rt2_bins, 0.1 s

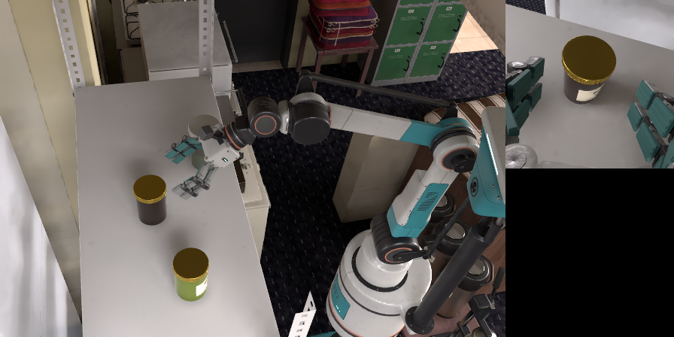R 669 -80 499, 80 1 -61, 1 -100 -1, 101. Camera 772 734 1502, -22 -61 -76, -97 25 8

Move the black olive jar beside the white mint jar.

0 130 128 125 128 128 128 40
